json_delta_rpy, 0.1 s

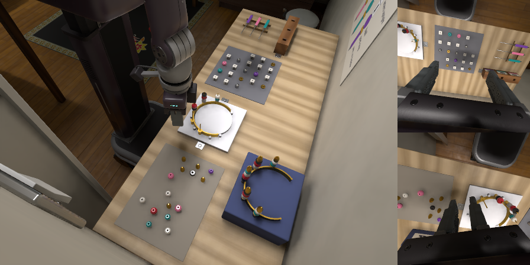R 316 -249 890, -1 1 -100, -40 92 1, 24. L 345 136 1062, 0 -1 -100, 0 100 -1, 94. Base. Camera 518 -566 1398, -22 49 -84, 90 44 3

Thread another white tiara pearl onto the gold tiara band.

{"right": {"position": {"x": 1.3, "y": -22.0, "z": -2.7}, "rotation": {"roll": 0.0, "pitch": 0.1, "yaw": -0.3}}}
